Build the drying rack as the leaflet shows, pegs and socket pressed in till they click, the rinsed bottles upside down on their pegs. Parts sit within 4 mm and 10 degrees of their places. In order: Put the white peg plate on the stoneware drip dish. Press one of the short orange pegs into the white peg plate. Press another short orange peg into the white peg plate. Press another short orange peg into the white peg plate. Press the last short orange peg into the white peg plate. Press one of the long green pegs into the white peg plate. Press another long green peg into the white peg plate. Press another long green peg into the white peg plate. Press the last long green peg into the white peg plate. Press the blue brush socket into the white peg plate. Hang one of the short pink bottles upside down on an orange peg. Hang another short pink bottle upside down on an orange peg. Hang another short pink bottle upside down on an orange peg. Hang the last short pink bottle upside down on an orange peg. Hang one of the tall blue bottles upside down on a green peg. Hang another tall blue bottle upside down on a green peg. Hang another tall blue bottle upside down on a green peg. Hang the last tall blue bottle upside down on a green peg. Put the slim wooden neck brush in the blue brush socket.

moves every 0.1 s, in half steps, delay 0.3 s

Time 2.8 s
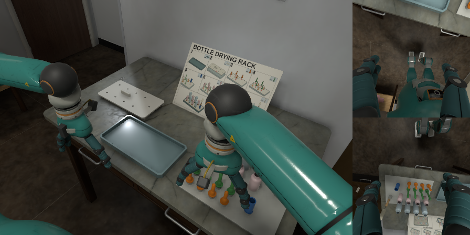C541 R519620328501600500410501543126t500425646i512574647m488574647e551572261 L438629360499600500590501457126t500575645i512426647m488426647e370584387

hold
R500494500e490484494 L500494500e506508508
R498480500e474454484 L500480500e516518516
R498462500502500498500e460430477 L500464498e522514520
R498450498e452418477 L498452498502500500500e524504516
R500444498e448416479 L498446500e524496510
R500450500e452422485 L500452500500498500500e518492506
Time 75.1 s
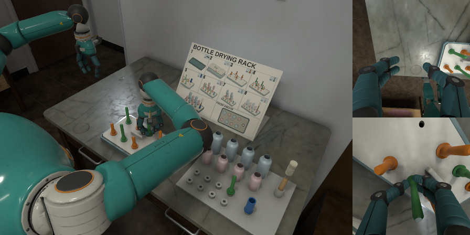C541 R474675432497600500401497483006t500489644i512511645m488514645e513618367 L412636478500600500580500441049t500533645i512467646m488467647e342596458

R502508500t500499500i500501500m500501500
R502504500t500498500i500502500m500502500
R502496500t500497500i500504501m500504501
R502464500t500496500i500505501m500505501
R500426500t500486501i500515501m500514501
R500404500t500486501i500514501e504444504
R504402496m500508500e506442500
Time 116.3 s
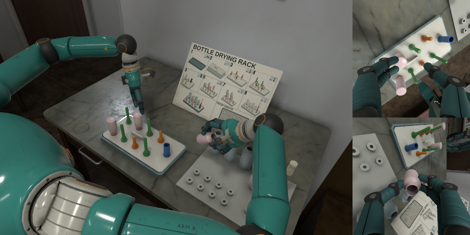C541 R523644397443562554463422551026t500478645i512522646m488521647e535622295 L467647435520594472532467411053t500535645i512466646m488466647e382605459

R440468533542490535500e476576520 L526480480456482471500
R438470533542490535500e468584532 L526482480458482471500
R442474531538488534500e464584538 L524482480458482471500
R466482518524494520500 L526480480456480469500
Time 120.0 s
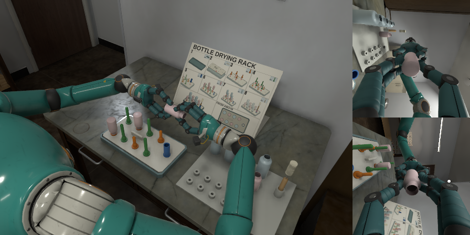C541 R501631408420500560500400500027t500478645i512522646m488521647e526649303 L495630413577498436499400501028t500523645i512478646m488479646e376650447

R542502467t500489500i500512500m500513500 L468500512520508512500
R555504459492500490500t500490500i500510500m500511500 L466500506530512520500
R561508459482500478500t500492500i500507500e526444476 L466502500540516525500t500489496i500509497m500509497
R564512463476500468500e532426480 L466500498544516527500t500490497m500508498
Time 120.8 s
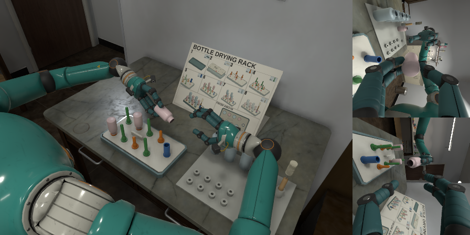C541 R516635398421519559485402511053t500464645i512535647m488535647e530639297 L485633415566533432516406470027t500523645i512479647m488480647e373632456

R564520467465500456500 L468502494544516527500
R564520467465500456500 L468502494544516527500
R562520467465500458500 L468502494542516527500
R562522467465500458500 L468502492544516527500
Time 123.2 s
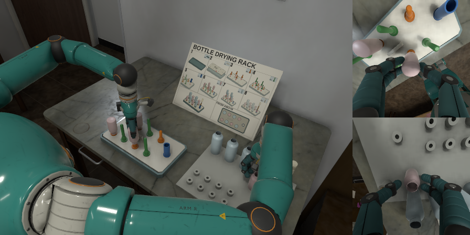C541 R566669374500600500422500562037t500472645i512527647m488526647e537615305 L460660413498600500523500403027t500523645i512479646m488480647e397600453

Rt500499500i500495500m500499500
Rt500501500i500499500m500498499
Rt500507498i500496499m500494498
R498494500t500514496i500493498m500490497 Lt500492498i500506499m500506498
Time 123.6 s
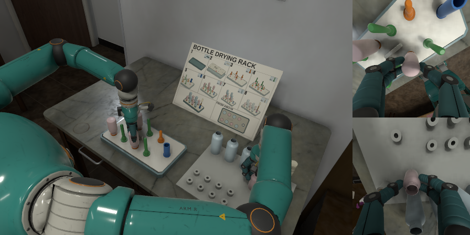C541 R566670374500600500422500562030t500476646i512523647m488522647e537615305 L460663413498600500523500403027t500523645i512479646m488480647e397601453

R486464508506500508500t500517494i500489496m500487496 Lt500497499i500502499m500502499
R470434518514500518500 Lt500501500i500499500m500499500
R450436529524500528500i500488496m500486496 Lt500502500i500498500m500498500
R434454535530500538500t500515495 L500492500t500503500i500497500m500497500
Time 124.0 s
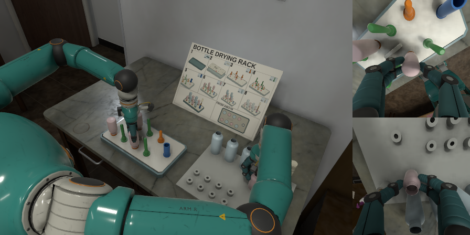C541 R566669374499600500422499562028t500477645i512522647m488522647e537615305 L460663413498600500523500403027t500523645i512478647m488479647e397601453

R428462539535500544500 L502460500t500504500i500496500m500496500
R427464541535500544500 L506430502498498498500t500511500i500489500m500487500
R427464541535500544500e496520484 L512436506484492488500t500509500m500489500
R427464541535500544500 L516458510468486478500
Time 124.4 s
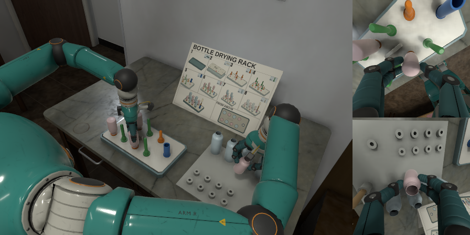C541 R551655382472593522427464558027t500477645i512521646m488521647e537614302 L460659413499600500523500403034t500527645i512475647m488476647e397599453

R425464543537500544500 L520470514458484475500
R425466543537498544500 L524476514456482473500
R427468541535498544500 L526478512456482471500
R427468541535500544500e484560500 L526478512458482471500e444540515
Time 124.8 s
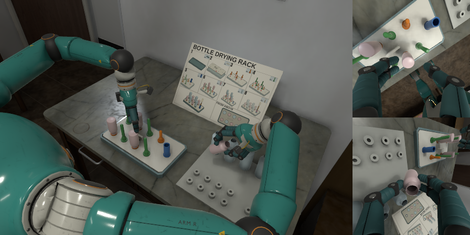C541 R533646391444571543444429543027t500477645i512521646m488521647e536621299 L464648414513597479530476408052t500535645i512466647m488466647e388600457

R425468543535500544500e480566504 L526480512458480471500
R423468543535500544500e474576512 L526480510458480471500
R423470543535500546500e466584520 L526482510456482471500
R431472541533500542500e462582524 L526480510456482469500
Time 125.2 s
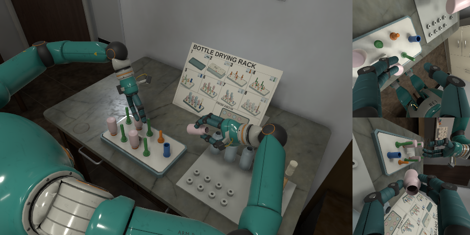C541 R518639399427540555468408524027t500477645i512521646m488521647e533630298 L470643416535583456533445423053t500535645i512465647m488465647e379607459

R456484525520500524500 L526482508458482469500
L528482506458482471500
R500498500 L528482504456482471500
L528484504456482471500
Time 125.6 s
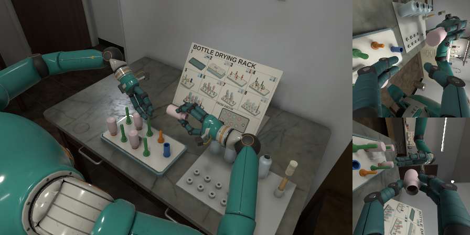C541 R501632408420502559499400502027t500477645i512521646m488521647e527647302 L477638418559554439526417451053t500535645i512465647m488465647e369619459

R500500500500500502500 L528482506458482471500
L526482506460482473500
R500500500500500500500 L516492504474488482500
hold
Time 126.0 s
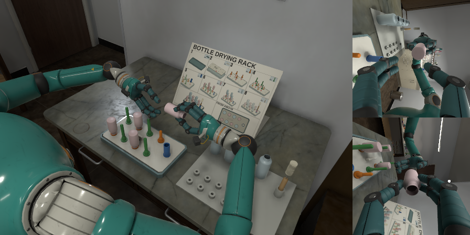C541 R501631408420500560500400500027t500477645i512521646m488521647e525650303 L484632419577513437507401488053t500535645i512465647m488465647e366641453

hold
L500500498
hold
hold
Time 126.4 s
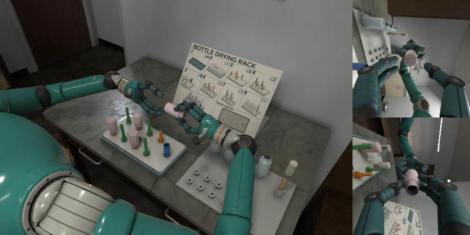C541 R501631408420500560500400500027t500477645i512521646m488521647e525650303 L487630420580500440500400500053t500535645i512465647m488465647e366648449

L518500488498504498500t500495500i500505500m500505500
L534502476498510496500
L538502474t500495500i500505500m500505500
L532500476t500495500i500505500m500505500
L518500486t500495500i500505500m500506500
Lt500495500i500505500m500506500
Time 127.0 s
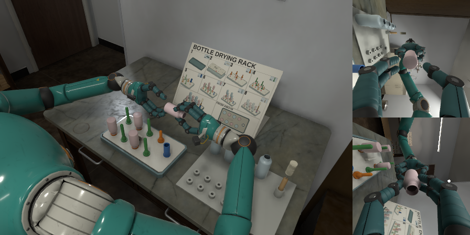C541 R501631408420500560500400500027t500477645i512521646m488521647e525650303 L491630416577498437498400501046t500532645i512469647m488469647e373649447

L500500500t500495500i500505500m500506500
Lt500495500i500505500m500506500
Lt500495500i500505500m500506500
Lt500501500i500502500m500501500
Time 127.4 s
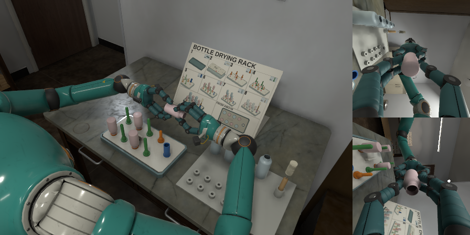C541 R501631408420500560500400500027t500477645i512521646m488521647e525650303 L495630413578498437498400501034t500526645i512474647m488475647e375649447

Lt500494498i500504498m500505498
Lt500488496i500508497m500509497
Rt500511496i500491497m500490497 Lt500483494i500511496m500512496
R500502500t500504499i500497499m500496499 Li500511497m500512496
R500504500t500499500i500501500m500501500 L500502502i500512497m500513496
R500506500t500498500i500502500m500502500 L500504502
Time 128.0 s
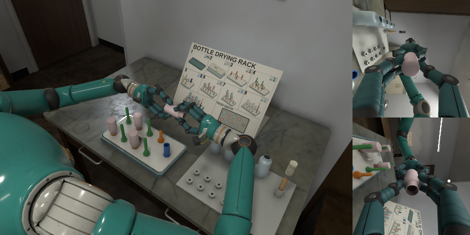C541 R501631408420500560500400500027t500477645i512521646m488521647e525650303 L495630413578498437498400501028t500523645i512478646m488478647e375649447

R504506496t500497500i500503500m500503500 L498504502500500502500
R526504480t500496500i500504500m500504500 L490504508508504506500
R548502465498500498500t500489500i500511500m500513499 L482506516520508512500
R552504473486504488500t500491500m500510499 L484508514532512520500
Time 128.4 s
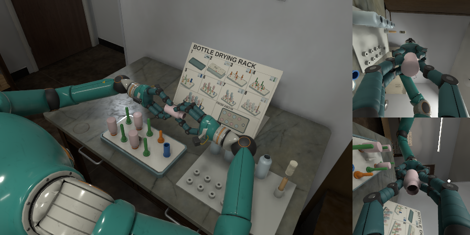C541 R501632408420500560500400500032t500475645i512524647m488524647e525650303 L494631414578499437499400501027t500522645i512478647m488478647e375649447

R546508489472508478500 L490508508538516526500
R538514504464512472500m500502500e534422490 L494510506542516527500
R534516512458512469500 L494512508544516527500
R532516514456512467500t500499500 L494510508544516527500
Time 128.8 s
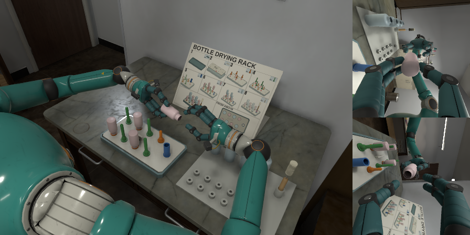C541 R511634403422513561492401511051t500465645i512534647m488534646e529643299 L491633416570523433511403479027t500522645i512478647m488478647e376636454

R532516516458514467500 L494512506542516529500
R532516516458514467500 L496510504542516527500
R532518514456514467500 L496510504544516527500
R530518514456514467500 L496510504544516527500
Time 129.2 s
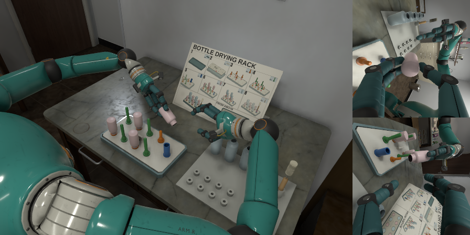C541 R518638406434546559473412539053t500464645i512535647m488535647e534629300 L489637418556554438524417450027t500522645i512478647m488478647e381622457

R530518516456514467500 L496510502544516527500
R530520518456514467500 L496512502544516527500
R530522518456514467500 L496514502542516527500
R528522518456512467500 L496514500542516527500
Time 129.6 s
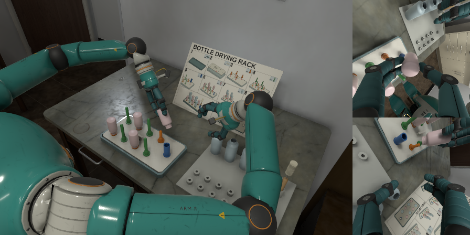C541 R526643408457578545459439568053t500464645i512535647m488535647e537617309 L488640419535582455531444423027t500522645i512478647m488478647e392608455

R528524518458512467500 L496516500542516527500
R526528516462512468500 L496520500538514524500
R522530512468510474500 L496524500530510518500
R512520508480506484500 L498518500516506510500
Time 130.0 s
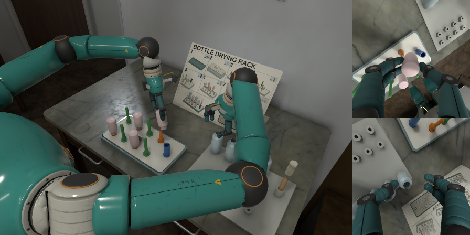C541 R534648412484597518456476587053t500464645i512535647m488535647e536611326 L486644420512598482528480406027t500522645i512478647m488478647e404597449

hold
hold
hold
R500526498t500505500i500495500m500495500 L500514498502500500500
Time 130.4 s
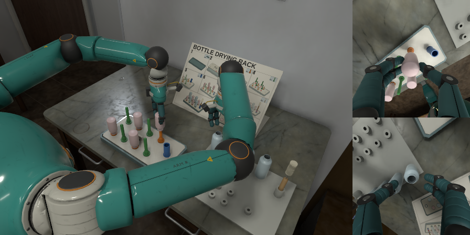C541 R539653414500600500460500592053t500464645i512535647m488535647e532608340 L485648421500600500523500403027t500522645i512478647m488478647e413593442

R500550498 L502530500504500500500
R500550500t500505500i500495500m500495500 L502542500
R500534502t500505500i500495500m500495500 L500544500
R498518500t500505500i500495500m500495500 L500540500
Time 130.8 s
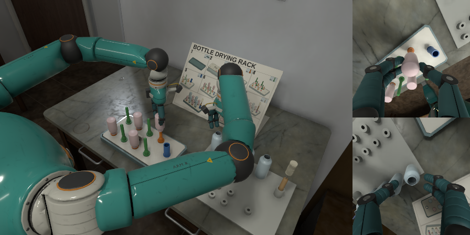C541 R539656413500600500460500592050t500466645i512533647m488533647e532609340 L485650421500600501523501403027t500522645i512478647m488478647e413593442

Rt500505500i500495500m500495500 L500532500
Rt500505500i500495500m500495500 L500526500
Rt500505500i500495500m500495500 L500524498
Rt500501500i500499500m500499500 L500514500
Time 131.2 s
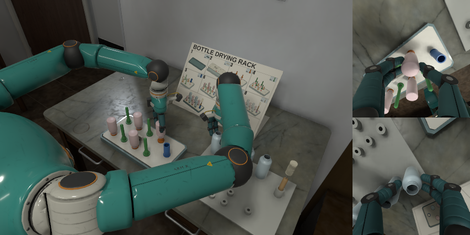C541 R539663414500600500460500592038t500472645i512527647m488527647e532613339 L486659421500600502523502403027t500522645i512478647m488478647e413598442

Rt500506498i500495498m500496498
Rt500512496i500491497m500491497 L500500500
Rt500516494i500488496m500488496
R500496500m500489497 Lt500489496i500509497m500509497
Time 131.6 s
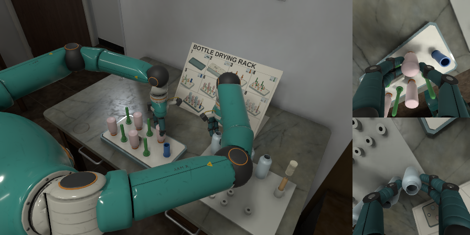C541 R539663414500600500460500592034t500474646i512525647m488525647e532613339 L486663421500600502523501403027t500522645i512478647m488478647e413601442

R492468498506498504500t500515495i500488497m500489497 Lt500496499i500503499m500503499
R484442496514496510500e512478472 Lt500501500i500499500m500499500
R480446492524492520500e517484450 Lt500502500i500498500m500498500
R478462488534488528500 L500492500t500503500i500497500m500497500e500488500
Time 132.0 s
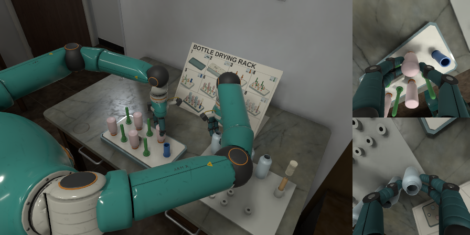C541 R538662414500600501460499592032t500475645i512525646m488524646e532613339 L486663421500600502523501403028t500523645i512478647m488478647e413601442

R476472486538488532500 L500458500t500504500i500496500m500496500
R472472488540488531500 L502428500498498498500t500512500i500489500m500488500
R468474488540488529500 L500436502482492488500t500512500i500488500m500488500
R468474488540488529500 L498458504466486478500
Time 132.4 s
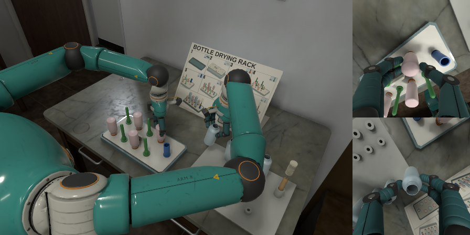C541 R533651412483596520456474586032t500475645i512525646m488524646e535611329 L485661421500600502523502403033t500526645i512475647m488475647e414600443

R470476488540488531500 L496474506458484473500
R470476488538488532500 L498478504458484471500
R470478488538488530500 L498478504456482473500
R468478488540488529500 L498478502456482471500
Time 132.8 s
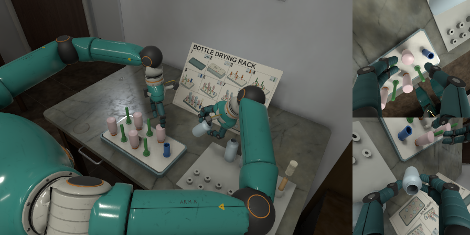C541 R524645409455576547460436566032t500475645i512525646m488524646e537618310 L486648421515597481530477407057t500538645i512463647m488464647e403598449

R468480488540488529500e486548466 L498480502456482471500
R468480488538488532500e484554476 L498480502456482471500
R468480490538488532500e480564488 L498480502456484471500
R468482490540488529500 L498482500456484471500
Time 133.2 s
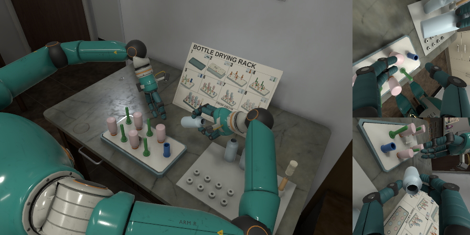C541 R516639407436548560472413540032t500475645i512525646m488524646e535627301 L486643420540580455533442426058t500538645i512463647m488463647e389608456

R466480490540488529500 L498478498456482471500
R468482492536488530500 L498482498456482471500
R482488496522492518500 L498482498456484471500
L500484498456484471500
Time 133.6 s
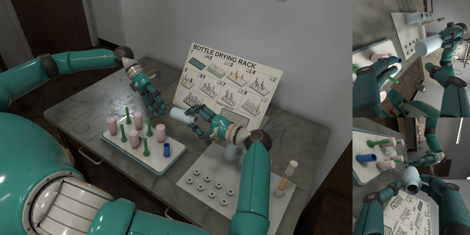C541 R508633405422512562492401510032t500475645i512525646m488524646e529642299 L486637420562550439524414455058t500538645i512463647m488463647e376622458

R498500500 L500482496456482471500
L500484496458482473500
L500490496474490482500
hold
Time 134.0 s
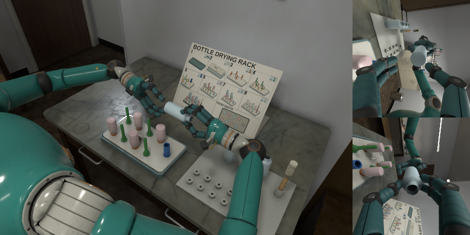C541 R506631404420500560500400500032t500475645i512525646m488524646e526648300 L487632420577513438507401488058t500538645i512463647m488463647e367640453

hold
hold
L518504490500506500500t500496500i500504500m500504500
L536504480498512498500t500495500i500505500m500505500
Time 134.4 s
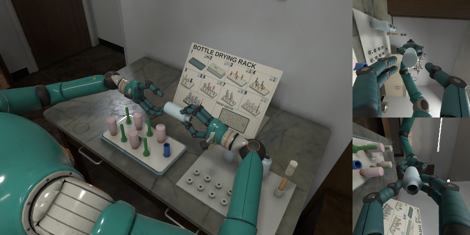C541 R506631404420500560500400500032t500475645i512525646m488524646e526648300 L487630419580500441500400500058t500538645i512463647m488463647e366648450

L540502473498510498500t500495500i500505500m500505500
L532500476t500495500i500505500m500505500
L516500484t500495500i500505500m500505500
Lt500495500i500505500m500506500
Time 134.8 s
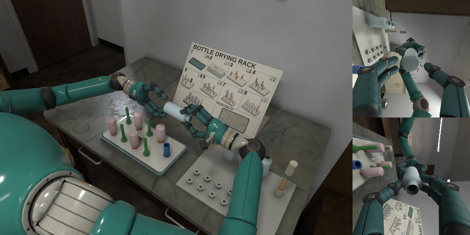C541 R506631404420500560500400500032t500475645i512525646m488524646e526648300 L492630416577498436499400501052t500535645i512466647m488466647e371649448

Lt500495500i500505500m500506500
L500500502t500495500i500506500m500506500
Lt500495500i500506500m500506500
Lt500499500i500506500m500506500
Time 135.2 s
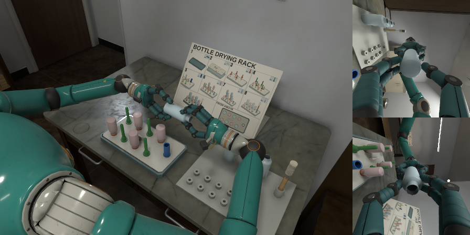C541 R506631404420500560500400500032t500475645i512525646m488524646e526648300 L494630413576498436499400501039t500528645i512472647m488473647e376649447

Lt500497499i500503499m500503499
Lt500490497i500506498m500506498
Rt500511497i500490497m500491498 Lt500484495i500510497m500510497
R500502500t500504499i500497499m500497499 L500502500t500483494i500511496m500511496
R500504500t500499500i500501500m500501500 Lt500484495i500513496m500512496
